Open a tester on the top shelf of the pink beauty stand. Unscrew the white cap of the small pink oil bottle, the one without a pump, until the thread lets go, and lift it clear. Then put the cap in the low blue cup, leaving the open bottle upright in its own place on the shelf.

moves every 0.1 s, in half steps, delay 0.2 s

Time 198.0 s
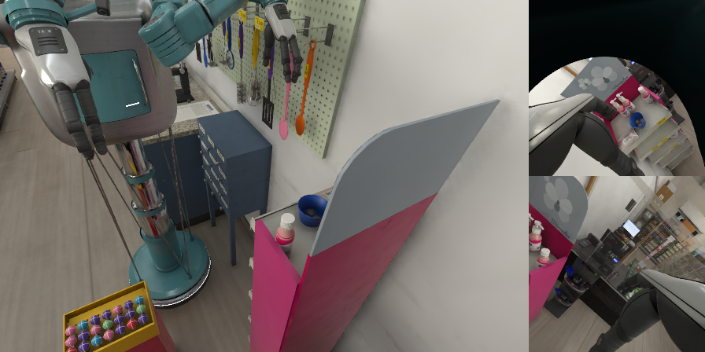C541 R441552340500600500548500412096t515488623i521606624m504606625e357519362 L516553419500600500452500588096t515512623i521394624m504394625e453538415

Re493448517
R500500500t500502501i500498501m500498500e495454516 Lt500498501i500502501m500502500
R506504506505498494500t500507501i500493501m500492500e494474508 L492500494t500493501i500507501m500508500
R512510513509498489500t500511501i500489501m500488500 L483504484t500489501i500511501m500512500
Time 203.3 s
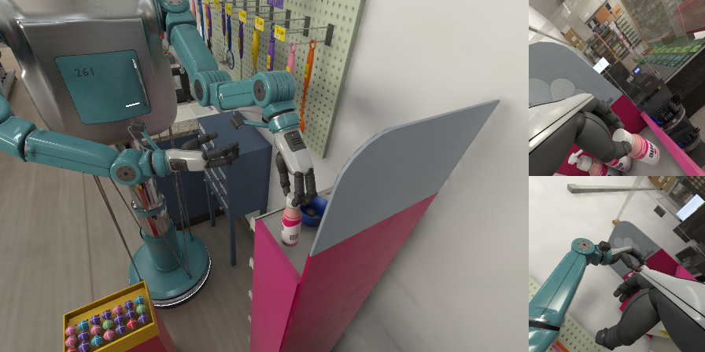C541 R484588387568496573572493431064t515507625i521587626m504586625e367569371 L524594348507599488452514587022t515473624i521437625m504436625e473573432

hold
hold
hold
hold
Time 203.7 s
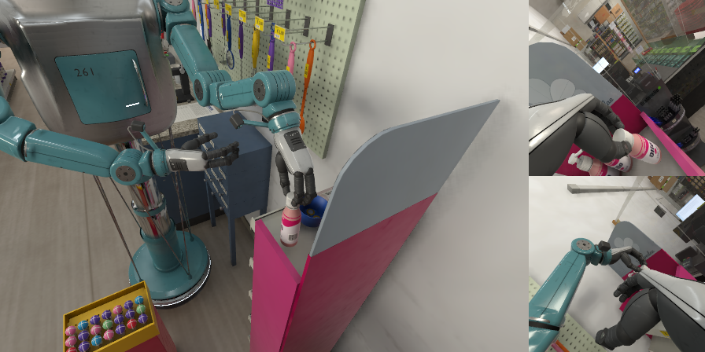C541 R484588387568496573572493431064t515507625i521587626m504586625e367569371 L524593348507599488452513587022t515473624i521437625m504436626e473573431

hold
hold
hold
hold
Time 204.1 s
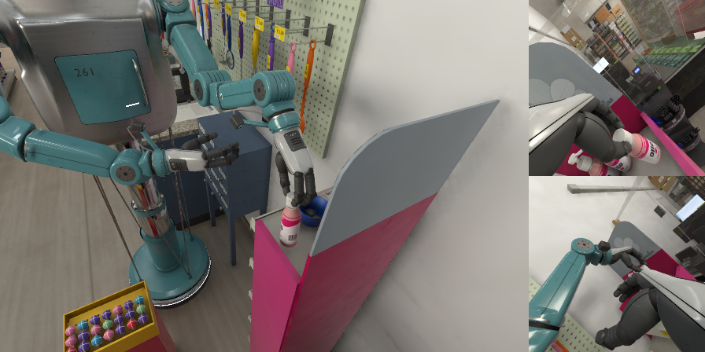C541 R484588387568496573572493431064t515507625i521587626m504586625e367569371 L524593348507599488452513587022t515473624i521437625m504436626e473573431

hold
L493498511502500499500e505510509
L484494524504500501500m500507497e510518520
L470488547509502503500e518528532
